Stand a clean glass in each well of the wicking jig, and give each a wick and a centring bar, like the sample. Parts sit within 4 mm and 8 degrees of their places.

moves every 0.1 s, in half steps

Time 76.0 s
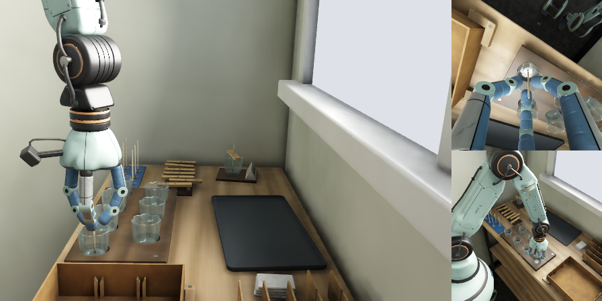C514 R447573427500600500495500600015t500485647i513508646m486507646e416431442

R501450511
R499432530500496500500
R499428552501494502500
R499444574501492502500
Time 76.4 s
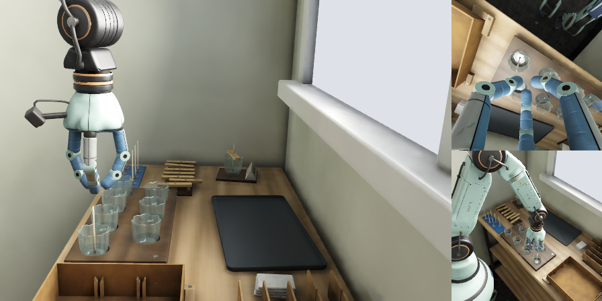C514 R447559435500600499492501600015t500485647i513508646m486507646e405423448

R498466590500490500500
R497484599500490500500
R498494601503490501500
R498498601503488501500
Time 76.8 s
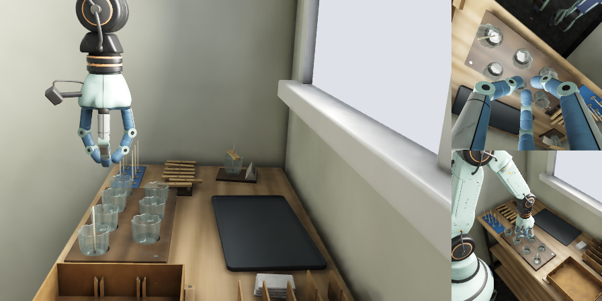C514 R447555456500600499485501599015t500485647i513508646m486507646e399420456

R499498603503488501500
R499498603503490501500
R499500603502490499500
R499500603502488499500
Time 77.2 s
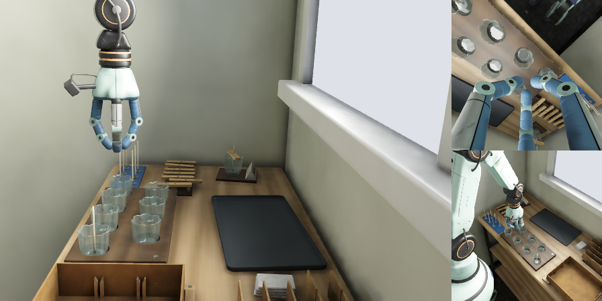C514 R447555479500600499477501597015t500485647i513508646m486507646e399420463

R499498603503488501500
R497498604503490501500
R498500606503490501500
R499502603500490500500
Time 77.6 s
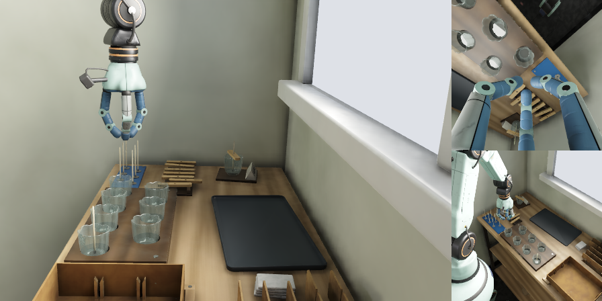C514 R446554501500600499469501595015t500485647i513508646m486507646e401422471

R499506603500488500500
R499516594503490501500
R500530578503492501500
R499538552502494499500
